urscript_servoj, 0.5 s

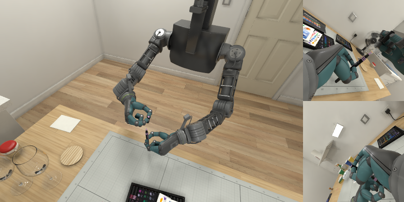R joints 56 7 -31 68 80 -38 47, 719 68 241, -5 100 -4, 100 5 -3, 0, tips 17 36 106, 19 55 108, 6 45 63, -10 42 56. L joints 37 12 -18 78 65 -40 41, 723 51 105, 17 -96 -22, -98 -17 -2, 1, tips 18 -33 107, 19 -53 109, 6 -46 62, -10 -44 55. Torso joints 158. Base. Camera 1024 237 653, -65 -36 -67, -51 86 3
servoj([0.9797, 0.1201, -0.5373, 1.1816, 1.4049, -0.6716, 0.8219]) # right
rq_move(255) # right
set_thumb([0.017, 0.036, 0.106]) # right
set_index([0.019, 0.055, 0.108]) # right
set_middle([0.006, 0.045, 0.063]) # right
set_ring([-0.010, 0.042, 0.056]) # right
servoj([0.6476, 0.2038, -0.3153, 1.3624, 1.1306, -0.6898, 0.7109]) # left
rq_move(251) # left
set_thumb([0.018, -0.033, 0.107]) # left
set_index([0.019, -0.053, 0.109]) # left
set_middle([0.006, -0.046, 0.062]) # left
set_ring([-0.010, -0.044, 0.055]) # left
set_torso([0.158])
set_base([0.000, 0.000, 0.0000])

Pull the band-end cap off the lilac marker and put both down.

servoj([0.9816, 0.1283, -0.5319, 1.1875, 1.4073, -0.6802, 0.8252]) # right
set_thumb([0.021, 0.056, 0.093]) # right
set_index([0.024, 0.033, 0.090]) # right
set_ring([-0.011, 0.043, 0.056]) # right
servoj([0.6536, 0.2099, -0.3196, 1.3597, 1.1289, -0.6979, 0.7045]) # left
rq_move(255) # left
set_thumb([0.016, -0.039, 0.104]) # left
set_index([0.022, -0.039, 0.098]) # left
set_ring([-0.010, -0.044, 0.056]) # left
